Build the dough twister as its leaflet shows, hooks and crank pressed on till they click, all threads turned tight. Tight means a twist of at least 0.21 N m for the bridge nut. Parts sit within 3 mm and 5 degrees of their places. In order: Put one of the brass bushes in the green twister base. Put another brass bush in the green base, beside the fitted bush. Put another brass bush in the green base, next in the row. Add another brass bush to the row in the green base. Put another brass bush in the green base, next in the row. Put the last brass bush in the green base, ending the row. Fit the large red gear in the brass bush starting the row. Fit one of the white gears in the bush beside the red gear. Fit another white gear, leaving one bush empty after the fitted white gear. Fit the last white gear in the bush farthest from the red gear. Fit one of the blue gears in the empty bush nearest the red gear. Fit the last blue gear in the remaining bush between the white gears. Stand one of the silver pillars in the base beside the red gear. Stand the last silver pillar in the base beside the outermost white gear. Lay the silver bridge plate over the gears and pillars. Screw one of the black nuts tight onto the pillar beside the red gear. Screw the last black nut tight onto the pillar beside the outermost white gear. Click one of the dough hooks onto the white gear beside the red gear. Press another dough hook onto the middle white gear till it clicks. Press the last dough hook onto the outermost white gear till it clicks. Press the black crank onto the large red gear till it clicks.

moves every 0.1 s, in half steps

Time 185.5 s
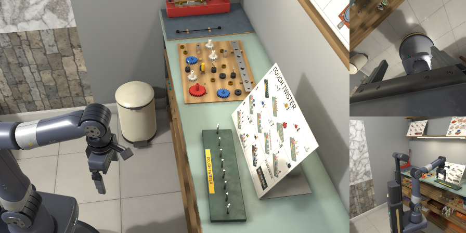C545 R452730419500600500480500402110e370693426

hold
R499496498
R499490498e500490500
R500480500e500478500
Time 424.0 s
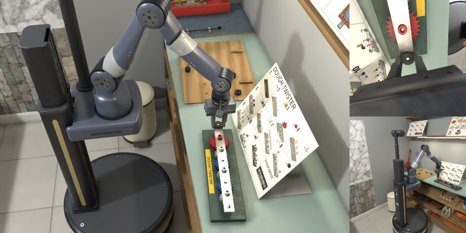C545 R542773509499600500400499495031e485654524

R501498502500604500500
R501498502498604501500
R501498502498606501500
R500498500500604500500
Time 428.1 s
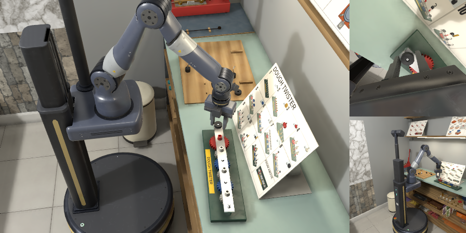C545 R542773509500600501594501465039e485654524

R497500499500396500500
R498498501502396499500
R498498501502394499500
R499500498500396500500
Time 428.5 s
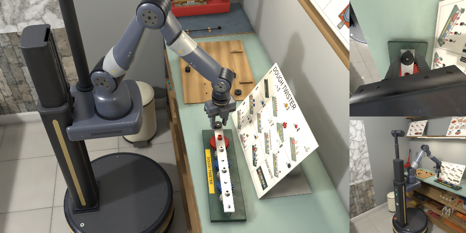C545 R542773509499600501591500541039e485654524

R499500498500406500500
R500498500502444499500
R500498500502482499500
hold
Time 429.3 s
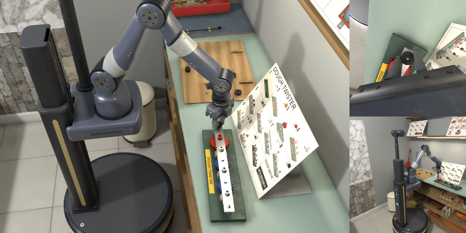C545 R542774509499600501571500570031e485654524

R501498502499510498500
R501498502499548498500
R501498502500586500504
R501498502500602500500
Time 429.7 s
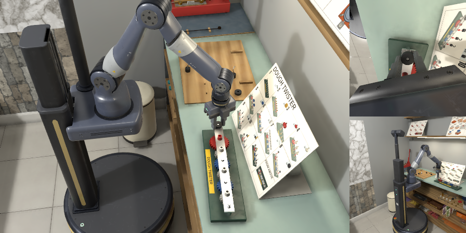C545 R542774508500600501594500534031e485654524

R501498502500606500500
R501498502498606501500
R501498502498606501500
R501498502500606500500
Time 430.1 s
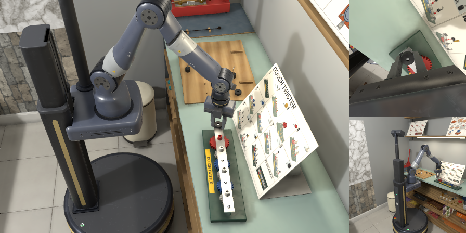C545 R542774508500600501591500458031e485654524

R501498502500606500500
R501498502500606500500
R501498502500608500500
R501498502500608500500
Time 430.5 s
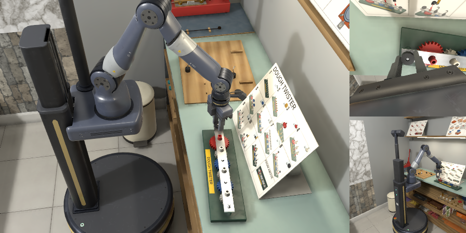C545 R542774509500600500534500406031e485654524

R503498501500606500500
R503498501500606500500
R503498501499606498500
R503498501499606498500
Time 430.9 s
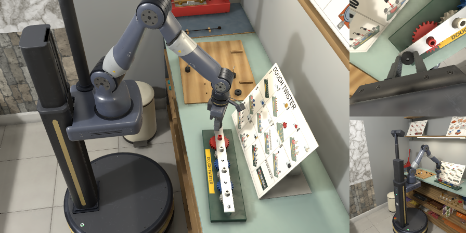C545 R542774509499600500458500409031e485654524

R503498501499606498500
R503498501497606499500
R502498499498606501500
R500498500500606500500
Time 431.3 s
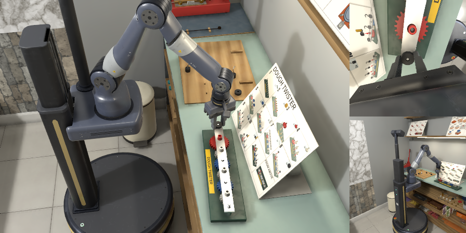C545 R542774509499600500406499466031e485654524

R500498500499606498500
R500498500497606499500
R500498500498604501500
R501498502500604500500
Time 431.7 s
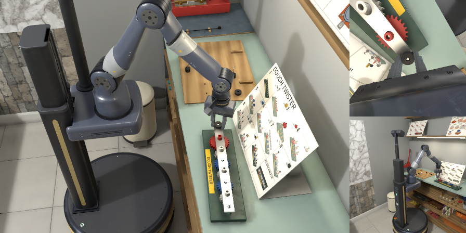C545 R542774509499600500409499542031e485654524

R501498502500604500500
R500498500500606500500
R500498500500606500500
R500498500500604500500
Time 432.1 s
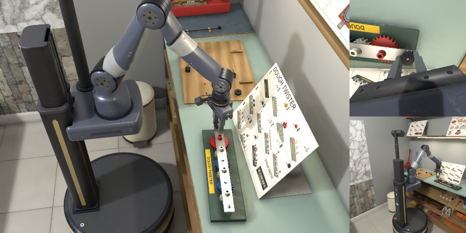C545 R542774509499600501467499594031e485654524

R501498502500594500500
R501498502500558500500
hold
hold
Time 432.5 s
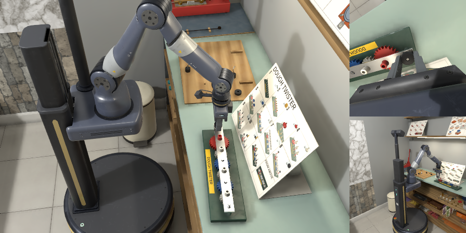C545 R542774509499600501502499600031e485654524

R500500500500500500500
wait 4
R498500501500500500510
R498500501500500500508
hold
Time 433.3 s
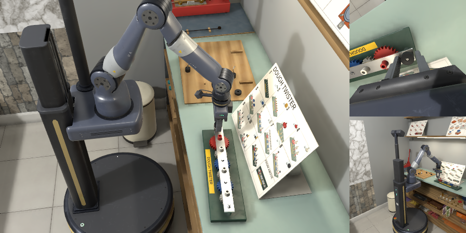C545 R542774509499600501502499600039e485654524

hold
R499498498500478500500
R500498500500438500500
R500498500500408500500
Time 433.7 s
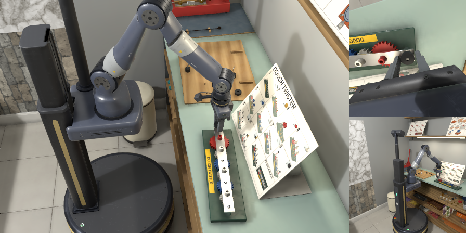C545 R542774509499600500472499596039e486654524

R500498500502396499500
R500498500502394499500
R499498498500396500500
R497500499500396500500
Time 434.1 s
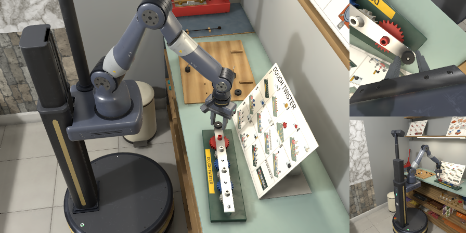C545 R542774509499600500412499548039e486654524

R498500501502396499500
R500498500502414499500
R499498498500456500500
hold
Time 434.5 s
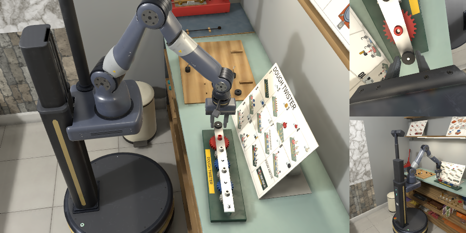C545 R542774509499600500400499501039e485654524

R498500501
R498500501500500500483
hold
hold
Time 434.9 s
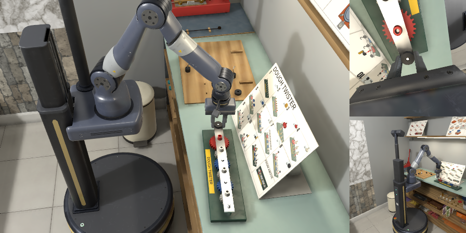C545 R542774509499600500400499500031e485654524

hold
R502498499500508500500
R502498499500524500500
R502498499499540498500
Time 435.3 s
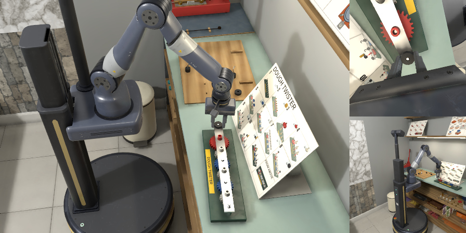C545 R542774509499600500401499512031e485654524

R500498500499550498500
R500498500500554500500
R500498500500558500500
R500498500500548500500
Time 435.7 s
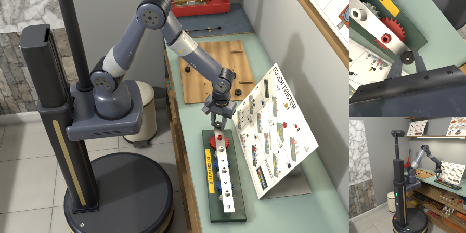C545 R542774509499600500413499550030e485654524

R500498500500524500500
hold
hold
R500500500499524498500
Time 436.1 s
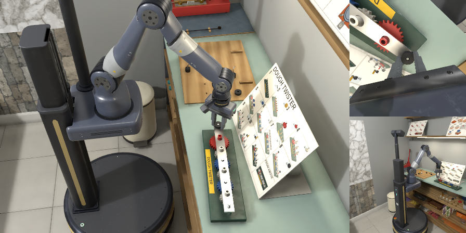C545 R542774509499600500418499557029e486654524

R500500500499546498500
R500500500500554500500
R499500498500554500500
R499500498500536500500
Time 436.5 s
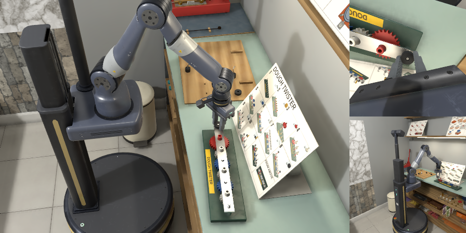C545 R542774509499600500441499581029e485654524

hold
hold
R500500500500504500511
hold
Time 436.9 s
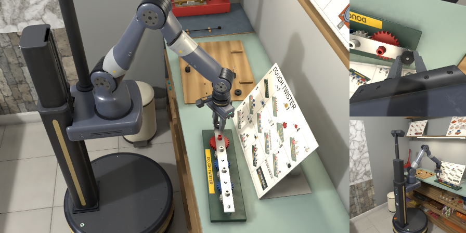C545 R542774509499600500445499584035e485654524

hold
R497498499
R497494499500500500500
R498478504500496500500
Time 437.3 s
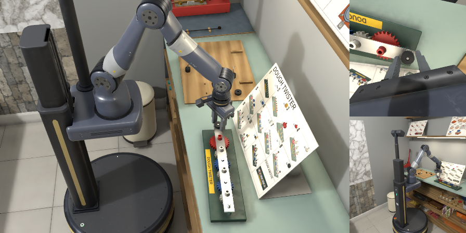C545 R542773509499600500446499584040e485654524

R501464509500490500500
R501466518500478500503
R503478526500468500500
R504490530500462500500
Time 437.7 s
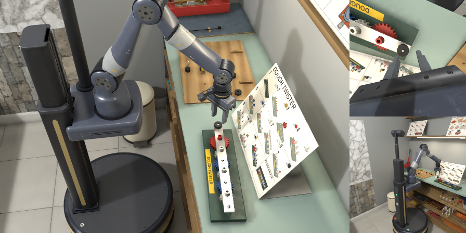C545 R543767513499600500431499572043e482651527

R504496530500462500500
R505500532500462500500
R505502532500462500500
R504504530502462499500
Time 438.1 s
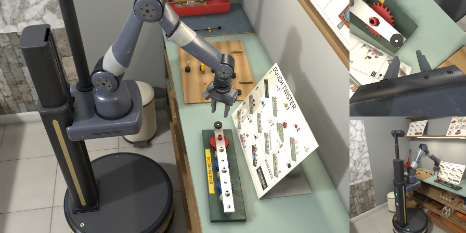C545 R544767520499600500413499550043e482651530

R504504530502462499500
R505506532500462500500
R505506532500462500500
R506506531500462500500
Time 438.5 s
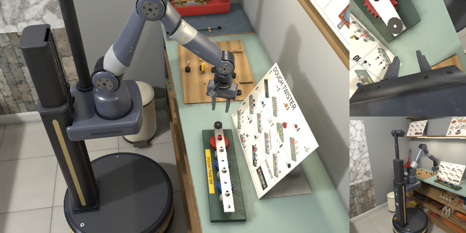C545 R545769527499600500403499522043e484652533

R508506530500462500500
R511506531502462499500
R511506531502462499500
R511506531500462500500
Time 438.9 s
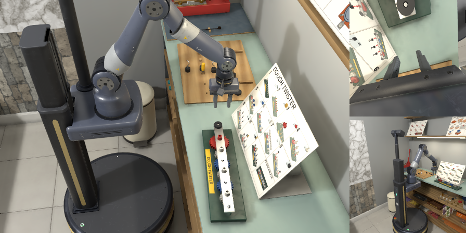C545 R548770534500600500400499493043e486653536

R512506532500462500500
R514506531500462500500
R514506531500462500500
R515506533502462499500
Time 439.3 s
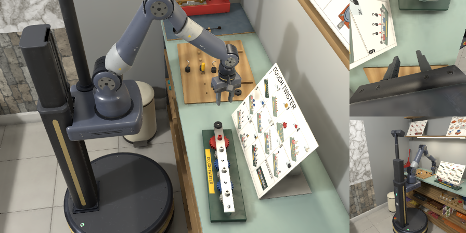C545 R551772541499600499406499465043e488655539

R516506532502462499500
R516506532500462500500
R516506532500462500500
R516506532500462500500
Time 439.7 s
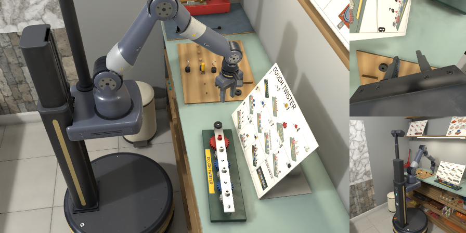C545 R555773548500600499420499439043e492657542

R518506531500462500500
R518506531502462499500
R518506531502462499500
R519504533500462500500
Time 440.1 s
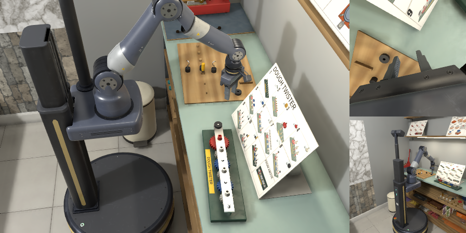C545 R559775555500600500441500419043e495660546

R520504535500462500500
R519506533500464500500
R520506530500462500500
R520506530502462499500
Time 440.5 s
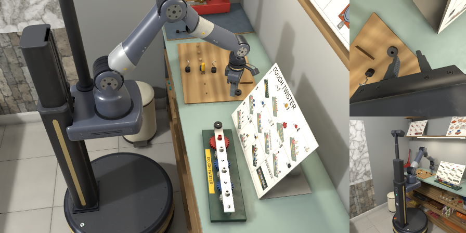C545 R564777563500600499467499406043e498664550

R521506532502462499500
R521506532500464500500
R519504528499466498500
R514504524499472498500
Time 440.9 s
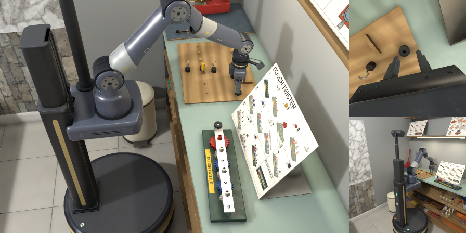C545 R568778570501600499493499400043e501668553

R510502517502480499500
R505500509
R500498500500498500500
hold
hold
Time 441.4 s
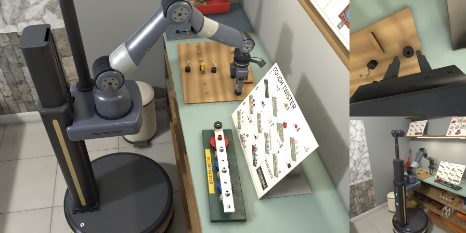C545 R570778571500600500499500400043e502669555

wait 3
R498498497
hold
hold
R497498499
hold
R499508498
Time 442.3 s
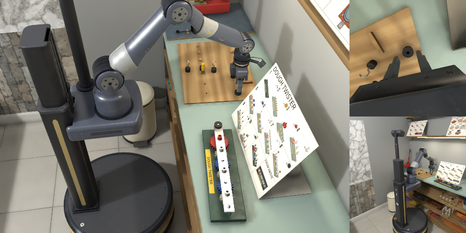C545 R569778571500600500499500400043e502669554

R499526498
R501536497
R499536498
R499526498
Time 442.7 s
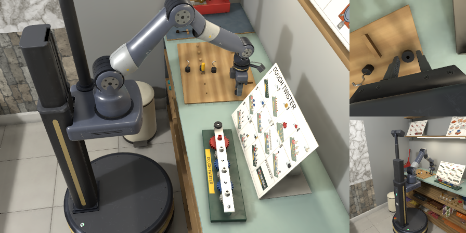C545 R570785571500600500499500400043e505672555

R499512498
hold
hold
R497498499500500500481
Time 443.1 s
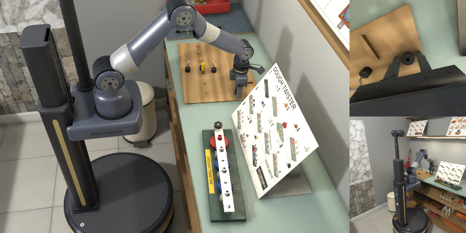C545 R570787571500600500499500400043e506673555

hold
hold
hold
hold
hold
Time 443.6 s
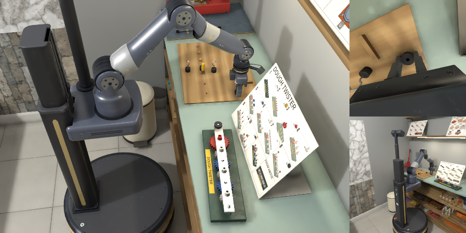C545 R570787571500600499499500400030e506673555

R498474497
R497448495
R495422487
R494410473
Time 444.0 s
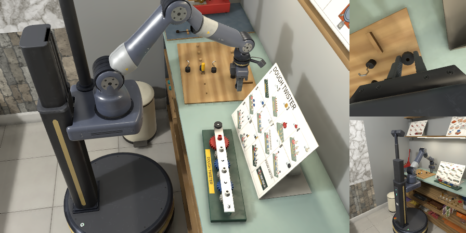C545 R569775569501600500499500400030e502668554

R490414450
R486430427
R482456409
R481478400
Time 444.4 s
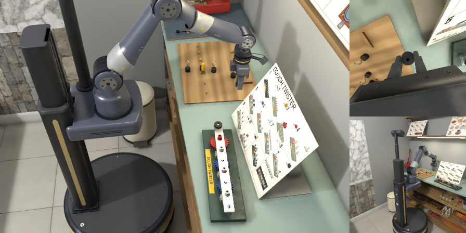C545 R566762553500600500499500400030e494659546

R481492395
R480498394
R480502394
R480502394
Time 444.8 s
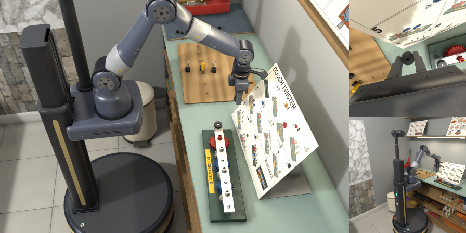C545 R563762530500600500499500400030e491657536

R480502394
R481502395
R481502395
R481500395
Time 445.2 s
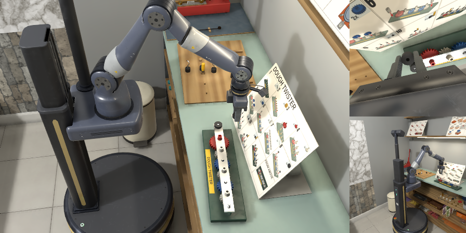C545 R559762507500600500499500400030e489656525

R481500395
R481502395
R480502394
R479502396
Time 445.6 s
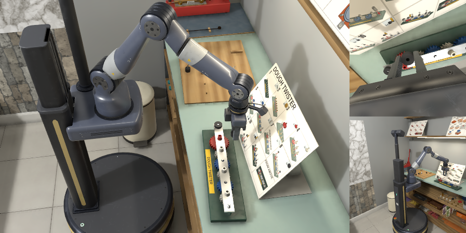C545 R555763484501600500499500400030e489658515

R481500395
R481500395
R481502395
R481502395
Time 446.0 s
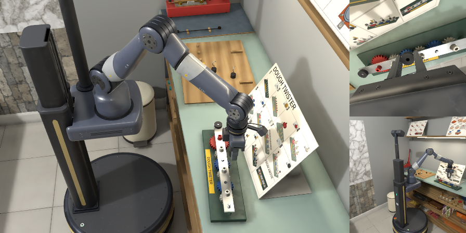C545 R551764461501600500499500400030e488663504

R481502395500500500500
R480500398
R480502398
R481502395
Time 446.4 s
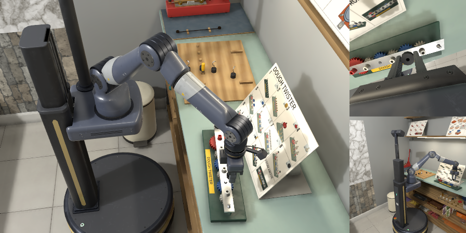C545 R547764438500600501499501400030e488671492

R480506398
R482510404
R487516429
R491518457
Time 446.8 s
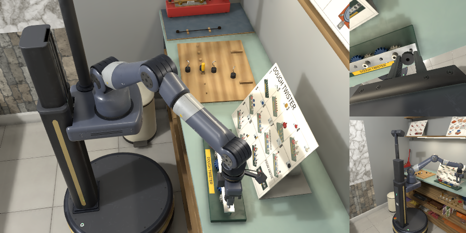C545 R544767420501600501499501400030e489682480

R496512481
hold
R498498501
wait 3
R499498503
